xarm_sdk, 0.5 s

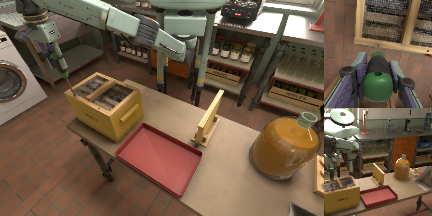R 557 -466 365, -1 -1 -100, 29 96 -1, 31. Base. Camera 1078 -5 686, -70 -9 -71, -12 99 -1
arm.set_servo_cartesian([556.7, -466.0, 365.2, -179.4, -0.6, 162.9])
arm.set_gripper_position(217)
base.move(0.0, 0.0, 0.0)

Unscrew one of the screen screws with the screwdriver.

arm.set_servo_cartesian([557.7, -468.3, 362.8, -179.5, -0.7, 228.8])
arm.set_gripper_position(105)
base.move(0.0, 0.1, 0.0)
